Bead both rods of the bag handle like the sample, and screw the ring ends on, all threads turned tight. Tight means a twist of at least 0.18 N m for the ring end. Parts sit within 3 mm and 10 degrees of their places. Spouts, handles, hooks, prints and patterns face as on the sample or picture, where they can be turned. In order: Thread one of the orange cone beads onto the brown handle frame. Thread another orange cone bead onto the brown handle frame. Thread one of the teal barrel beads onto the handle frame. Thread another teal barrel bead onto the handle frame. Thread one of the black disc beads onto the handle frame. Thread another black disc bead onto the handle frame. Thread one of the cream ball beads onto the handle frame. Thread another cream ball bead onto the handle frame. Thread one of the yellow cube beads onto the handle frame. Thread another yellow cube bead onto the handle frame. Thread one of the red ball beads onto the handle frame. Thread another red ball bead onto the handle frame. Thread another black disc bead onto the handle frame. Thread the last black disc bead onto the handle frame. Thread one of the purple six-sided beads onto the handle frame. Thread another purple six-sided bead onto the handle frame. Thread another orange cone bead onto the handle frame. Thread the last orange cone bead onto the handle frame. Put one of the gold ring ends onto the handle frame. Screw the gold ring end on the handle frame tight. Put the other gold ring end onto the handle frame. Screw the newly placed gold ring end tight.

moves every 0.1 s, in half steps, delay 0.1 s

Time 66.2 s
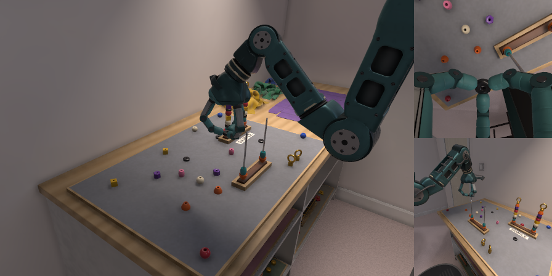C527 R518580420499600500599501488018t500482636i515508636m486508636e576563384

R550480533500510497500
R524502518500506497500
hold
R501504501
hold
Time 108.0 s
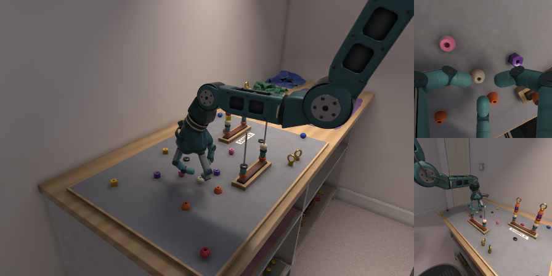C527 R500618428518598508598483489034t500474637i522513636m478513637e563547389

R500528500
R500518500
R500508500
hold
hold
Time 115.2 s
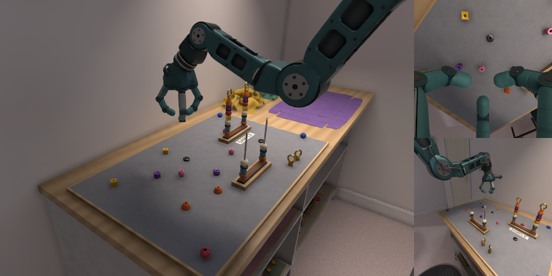C527 R480583452497600505593504464034t500474636i522513636m478513637e548538405

R448522586501510510500
R454524578502508509500
R470526553502506509500
R487526528502504506500
R497518508
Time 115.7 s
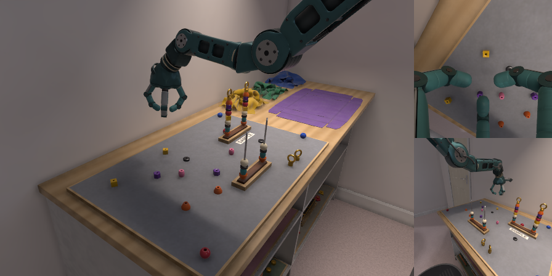C527 R469587469491599505590511457034t500474636i522513636m478513637e540527415

R500506503501502501500
hold
hold
hold
R500508500e501510499
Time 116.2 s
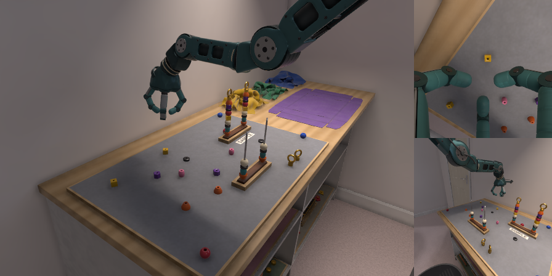C527 R468590470489599506589512456034t500474636i522513636m478513637e539526416

R500522500e500524500
R501540499e500538500
R500552500e499542501
R500554500e499542501
R499546501e499542501
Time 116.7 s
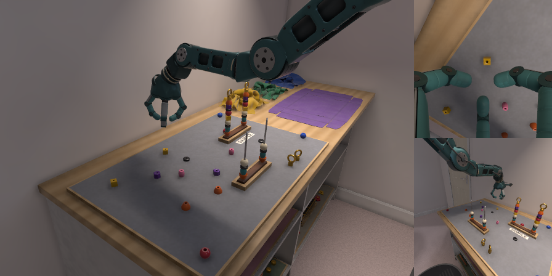C527 R468597470489599506589512456034t500474636i522513636m478513637e539533416

R500542500e500544500
R500542500e500544500
R501544499e500544500
R500542500e500544500
R500536500e501546499
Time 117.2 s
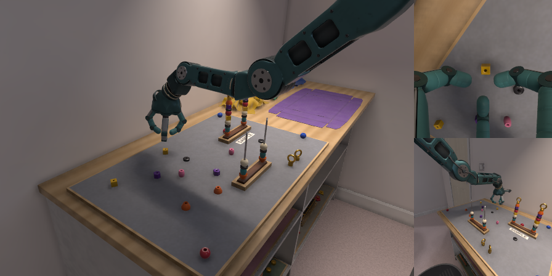C527 R468611470489599506589512456034t500474636i522513636m478513637e539546416

R500524500e501542499
R500512500
hold
hold
hold
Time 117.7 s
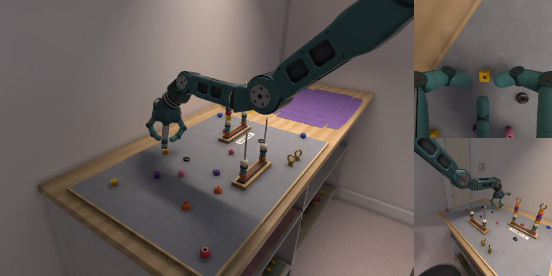C527 R468615470489599506589512456034t500474636i522513636m478513637e539551416

hold
R500516500
R500532500
R500542500499500501500
R500540500
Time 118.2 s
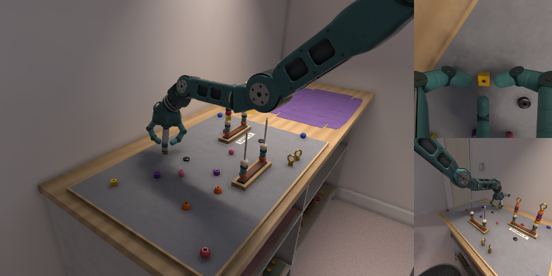C527 R468619470489599506589512456034t500474636i522513636m478513637e539551416

R501530501500500500500
R500518500
hold
hold
R500502500
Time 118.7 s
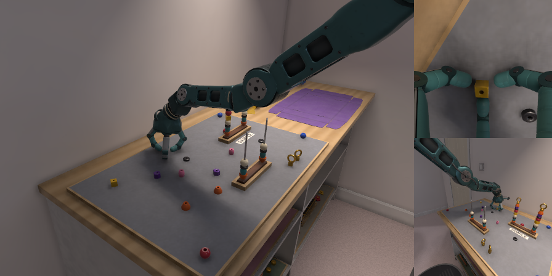C527 R468625470489599505589512456034t500474636i522513636m478513636e537548418

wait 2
Rt500503500i498499500m502499500
Rt500506500i496498500m504498500
hold
Ri496498500m504498500
Rt500503500i496498500m504498500
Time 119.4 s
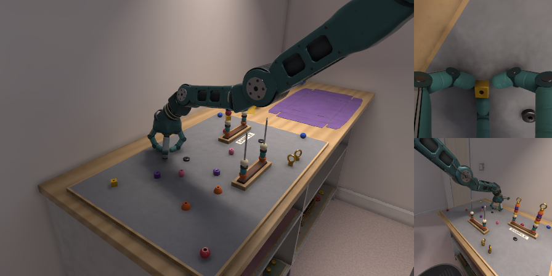C527 R468625470489599505589512456025t500480636i518510636m482511636e537548418

Ri496498500m504498500
Rt500503500i496498500m504498500
Rt500503500i496498500m504498500
Rt500499500i499500500m501500500
Rt500501499i497498498m503498498
R500498500t500502498i496498497m504498497
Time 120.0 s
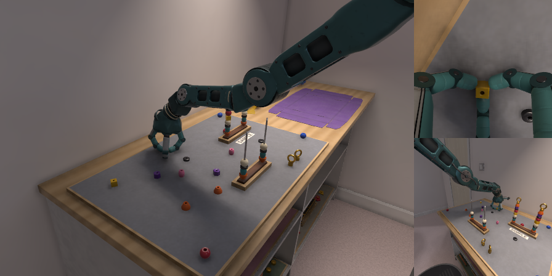C527 R468625470489599505589512456019t500481637i515509637m485509637e537548418

R500484500t500504498i495497497m505497497
R503468500m504498498
R517462495t500502500i497498499m502499499
R540462491500498500500
R568462483t500502499i497498498
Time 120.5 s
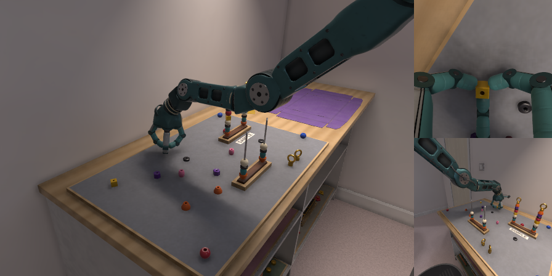C527 R469619470489599506589512456017t500482636i515508636m486508636e540552416

R588458478m503498498
R598456478500498500500t500503498i496497497
R598456478m504498498
R598456478499498499500
R596458476499498499500i496497497
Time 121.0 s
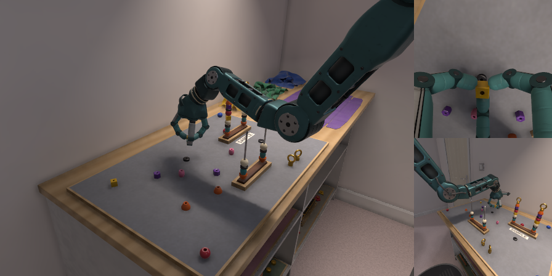C527 R494607464488599506590513458017t500482636i515508636m486508636e560568404

R598458478499498499500
R598460478499498499500
R591464479499498499500
R579474481
R552492489499498499500
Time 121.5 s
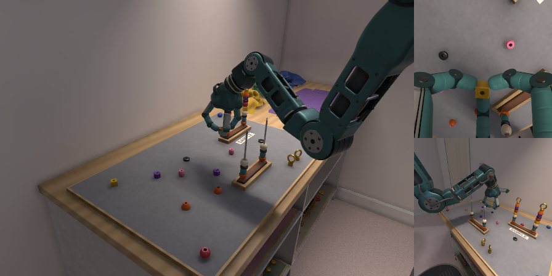C527 R516598459488599506590513459017t500482636i514508636m486508636e571572398

R526510496
Rt500502499i497497498
Ri497498498m502498499
R499500501
hold
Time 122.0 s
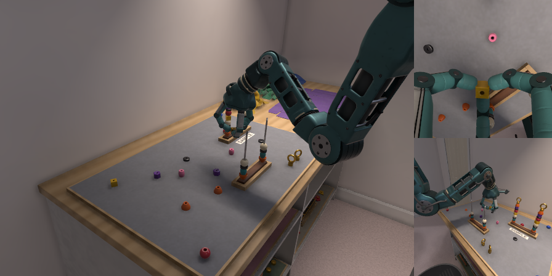C527 R523598457489599505591512460017t500482636i515508636m486508636e574573396

hold
R500490500e500490500
R500472500e500474500
R500456500e500460500
R500452500e499456501
